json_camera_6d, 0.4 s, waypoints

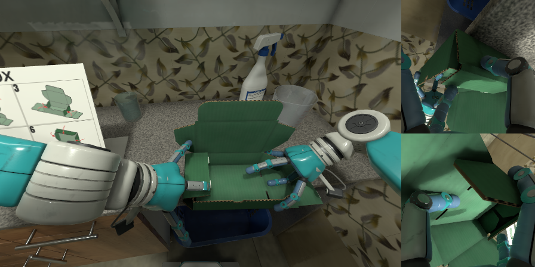R 168 120 386, -70 57 44, -71 -48 -51, 82, tips 0 -23 120, 67 0 122, 0 73 123, -71 0 121. L -20 118 328, 51 33 79, -86 20 47, 47, tips 0 30 123, 96 0 109, 0 -30 124, -98 0 107. Base. Head 0 45. Camera 383, 0 -71 -71
{"right": {"position": [0.168, 0.120, 0.386], "rotation": [0.086, 0.668, -0.739, -0.713, -0.476, -0.514], "gripper": 0.082, "thumb": [0.000, -0.023, 0.120], "index": [0.067, 0.000, 0.122], "middle": [0.000, 0.073, 0.123], "ring": [-0.071, 0.000, 0.121]}, "left": {"position": [-0.020, 0.118, 0.328], "rotation": [0.006, 0.923, -0.385, -0.858, 0.202, 0.472], "gripper": 0.047, "thumb": [0.000, 0.030, 0.123], "index": [0.096, 0.000, 0.109], "middle": [0.000, -0.030, 0.124], "ring": [-0.098, 0.000, 0.107]}, "base": [0.000, 0.000, 0.000], "head": [0.001, 0.784]}

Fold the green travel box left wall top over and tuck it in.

{"right": {"position": [0.168, 0.125, 0.391], "rotation": [0.093, 0.663, -0.743, -0.708, -0.481, -0.518], "gripper": 0.093, "thumb": [0.000, -0.035, 0.125], "index": [0.059, 0.000, 0.124], "middle": [0.000, 0.073, 0.123], "ring": [-0.060, 0.000, 0.124]}, "left": {"position": [-0.007, 0.124, 0.334], "rotation": [0.064, 0.922, -0.383, -0.955, 0.168, 0.244], "gripper": 0.046, "thumb": [0.000, 0.030, 0.123], "index": [0.096, 0.000, 0.109], "middle": [0.000, -0.030, 0.123], "ring": [-0.096, 0.000, 0.109]}, "base": [0.000, 0.000, 0.000], "head": [0.001, 0.784]}
